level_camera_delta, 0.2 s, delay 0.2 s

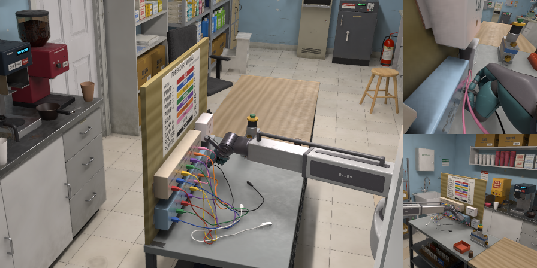R 49 968 1889, -52 85 11, 30 6 95, 0, tips 14 37 105, 19 56 104, 7 33 70, -8 29 63, -17 31 56. Base. Camera 1028, 1 40 92, 100 -2 0

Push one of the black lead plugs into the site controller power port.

R489499501503505510500t506520486i504483487m500500500r500500500l500500500 B500500500
